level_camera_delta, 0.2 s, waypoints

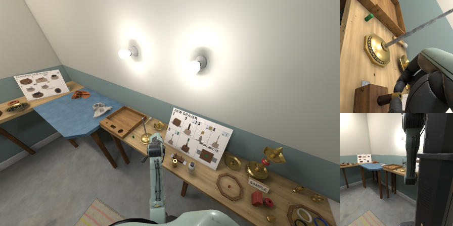R -76 706 475, 28 92 26, -43 -12 89, 2, tips 22 40 129, 25 68 131, 8 54 76, -13 51 68. Base. Head -48 40. Camera 784, 0 64 77, 100 0 0

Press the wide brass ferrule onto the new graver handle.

R500506500500500500498t503512494i502488493m500500499r499501500 B500500500
